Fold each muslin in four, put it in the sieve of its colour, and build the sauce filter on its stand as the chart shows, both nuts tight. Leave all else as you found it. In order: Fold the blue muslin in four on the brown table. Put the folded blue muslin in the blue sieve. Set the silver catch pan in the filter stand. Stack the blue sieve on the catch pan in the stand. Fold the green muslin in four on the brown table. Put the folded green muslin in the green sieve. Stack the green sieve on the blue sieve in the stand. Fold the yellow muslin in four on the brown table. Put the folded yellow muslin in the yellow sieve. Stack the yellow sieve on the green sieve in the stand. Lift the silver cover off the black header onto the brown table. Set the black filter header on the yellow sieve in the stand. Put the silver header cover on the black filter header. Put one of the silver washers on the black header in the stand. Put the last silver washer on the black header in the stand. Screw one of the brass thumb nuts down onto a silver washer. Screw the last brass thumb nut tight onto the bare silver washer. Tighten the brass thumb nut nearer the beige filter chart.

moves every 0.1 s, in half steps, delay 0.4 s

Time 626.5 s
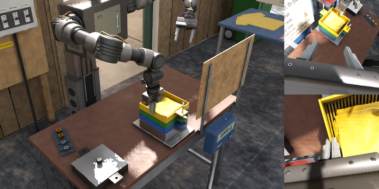C534 R512726545500600501570500572004e465627519 L555665626478571433405500531071e562619735

R500484500
R500468500502500499500
R500458500
R496460498500500500505
R489462491500500500500
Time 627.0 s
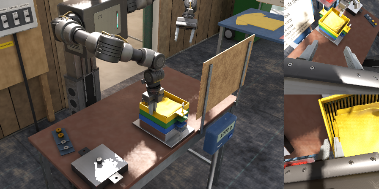C534 R512726545499600500570501572014e466627520 L555665626478571433405500531071e562619735

R483466485
R486480487
hold
R499500498
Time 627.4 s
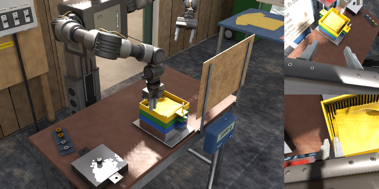C534 R512719545500600501570500572014e464623519 L555665626478571433405500531071e562619735

R500500500
hold
hold
hold
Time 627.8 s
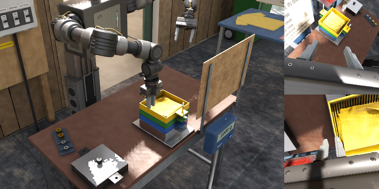C534 R510715543500600501570500572019e461620517 L554665626478571433405500531071e562619735

R489500488
R476500475500500500504
R458500456
R445502445500500500507
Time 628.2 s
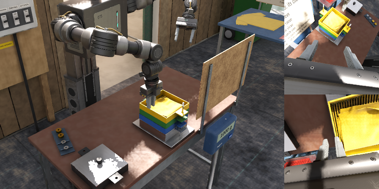C534 R510715543500600501570500572019e461620517 L555665626478571433405500531071e562619735

R439502440
R439502440499500498503e433496463
R442502440e434492468
R441504443500500500503
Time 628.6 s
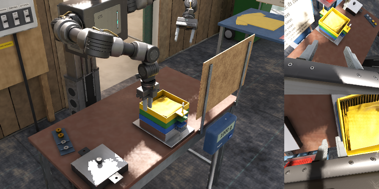C534 R504715537499600501570500572026e456620514 L555665627478571433405500531071e562619735

R443504445
R440506442
R442506440
R440510442498502501504
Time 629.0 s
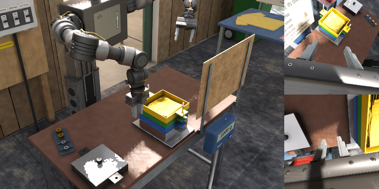C534 R493716525500600500570500572032e443619506 L555665626478571433405500531071e562619735

R440512442
R439516440
R438520438e435508487
R438524441500500500504
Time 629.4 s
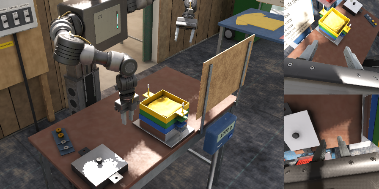C534 R481717514500600501570499572036e430620501 L555665626478571433405500531071e562619735

R441528443e440526490
R445532445e440536490
R449536450e449532494
R453538452e464522498
